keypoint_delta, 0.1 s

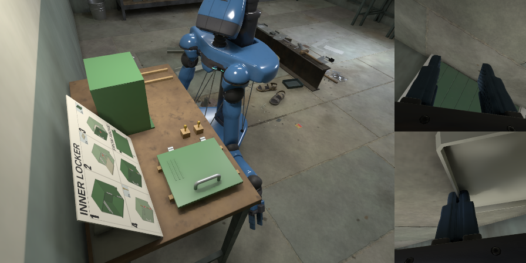R -495 1451 1358, -57 77 30, -43 3 -90, 2. L 349 1159 469, 9 75 -66, 80 34 50, 50. Base. Camera 1477, 3 72 70, 100 -4 0

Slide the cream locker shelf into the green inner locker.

R503476514505495514510499522 L500500500 B500500500
